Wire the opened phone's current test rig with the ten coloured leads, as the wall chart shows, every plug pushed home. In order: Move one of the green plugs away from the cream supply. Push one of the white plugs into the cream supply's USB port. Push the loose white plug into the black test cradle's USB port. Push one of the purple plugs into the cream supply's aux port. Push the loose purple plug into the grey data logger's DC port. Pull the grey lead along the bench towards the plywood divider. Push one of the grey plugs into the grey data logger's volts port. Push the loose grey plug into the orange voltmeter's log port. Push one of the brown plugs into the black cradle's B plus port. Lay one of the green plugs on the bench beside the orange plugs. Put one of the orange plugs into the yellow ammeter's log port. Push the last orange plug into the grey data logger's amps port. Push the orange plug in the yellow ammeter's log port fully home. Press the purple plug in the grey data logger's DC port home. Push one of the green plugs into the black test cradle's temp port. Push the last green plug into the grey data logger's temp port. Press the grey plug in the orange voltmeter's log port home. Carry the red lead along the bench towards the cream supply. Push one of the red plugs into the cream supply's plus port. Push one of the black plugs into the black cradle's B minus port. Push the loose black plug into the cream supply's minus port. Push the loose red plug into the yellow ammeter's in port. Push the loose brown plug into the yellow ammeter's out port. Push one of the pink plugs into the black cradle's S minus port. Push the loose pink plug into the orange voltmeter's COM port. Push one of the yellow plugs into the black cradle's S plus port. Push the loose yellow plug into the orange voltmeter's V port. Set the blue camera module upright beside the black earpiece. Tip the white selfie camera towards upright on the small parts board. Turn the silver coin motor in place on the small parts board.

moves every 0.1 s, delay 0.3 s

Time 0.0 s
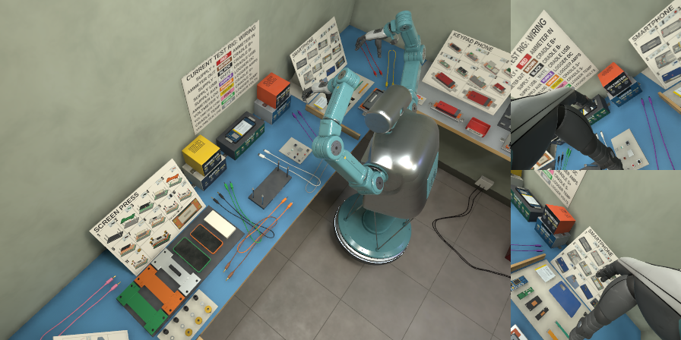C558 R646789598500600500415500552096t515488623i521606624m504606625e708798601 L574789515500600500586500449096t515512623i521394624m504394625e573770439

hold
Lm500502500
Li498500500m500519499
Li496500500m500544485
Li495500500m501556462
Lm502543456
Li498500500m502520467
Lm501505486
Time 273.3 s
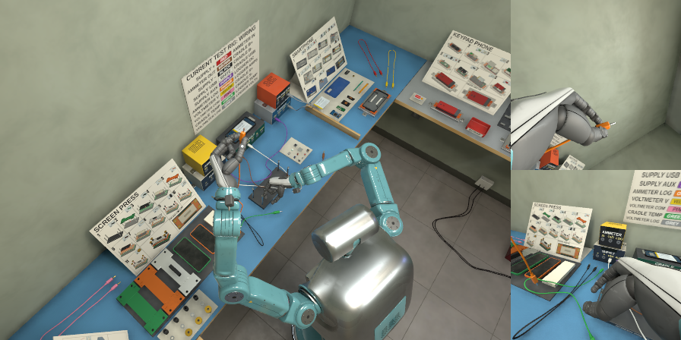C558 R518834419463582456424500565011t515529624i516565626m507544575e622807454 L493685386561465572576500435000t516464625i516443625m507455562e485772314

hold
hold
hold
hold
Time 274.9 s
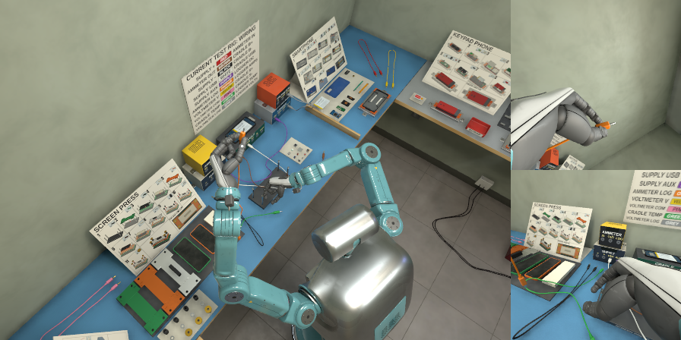C558 R518834419463582456424500565011t515529624i516565626m507544575e622807454 L493685386561465572576500435000t516464624i516442626m507455562e485772314

hold
hold
hold
hold
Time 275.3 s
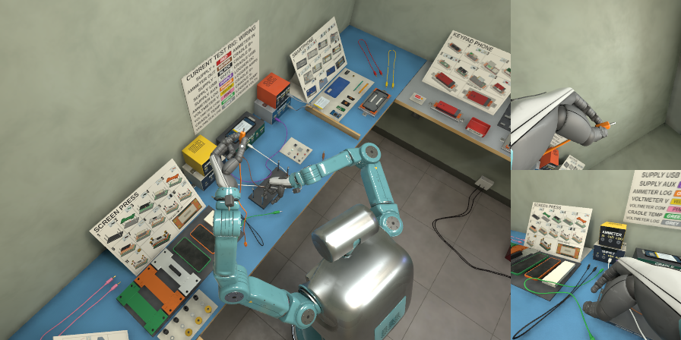C558 R518834419463582456424500565011t515529624i516565626m507544575e622807454 L493685386561465572576500435000t516464624i516442625m507455562e485772314

R507498503501500499500
R515495507503501497500
R528491513505502495500
R539488517506503494500
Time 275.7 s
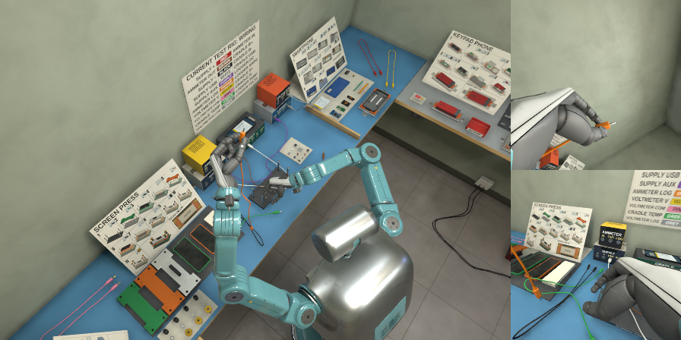C558 R520834420463583457424500565011t515529624i516565626m507544575e622807454 L493685386561465572576500435000t516464624i516442625m507455562e485772314

R549486522507504492500e540486497
R555484525508505491500
R558483526509505490500
R558483526509505490500
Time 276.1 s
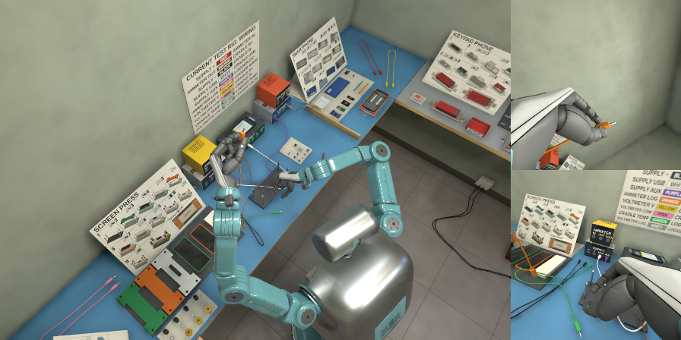C558 R535830426468588465427501569011t515529624i516565626m507544575e635803453 L493685386561465572576500435000t516464624i516442625m507455562e485772314

R558483526509505489500
R558483526509505489500e538498488
R559483526509505489500e535500487
R558484526509505490500e532504487
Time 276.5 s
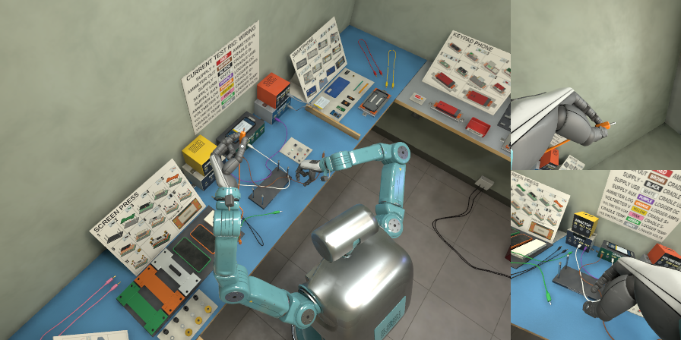C558 R560823438478595479433501574011t515529624i516565626m507544575e653802450 L493685386561465572576500435000t516464624i516442625m507455562e485772314

R552486524508505491500e527505488
R544487521507504492500
R532490515505503493500
R521494510503502495500
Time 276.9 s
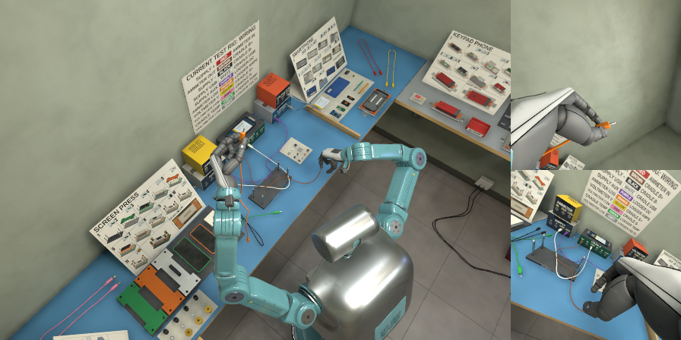C558 R586816450492599494439500580011t515529624i516565626m507544575e668803444 L493685386561466572576500435000t516464624i516442625m507455562e485772314

R510497506
R504499502501501499500
hold
hold
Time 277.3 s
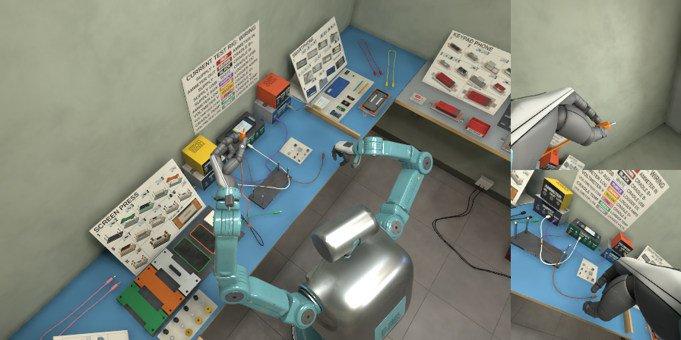C558 R594814454497600497441500581011t515529624i516565626m507544575e672804442 L493685386561465572576500435000t516464624i516442625m507455562e485772314

hold
hold
hold
B500497501
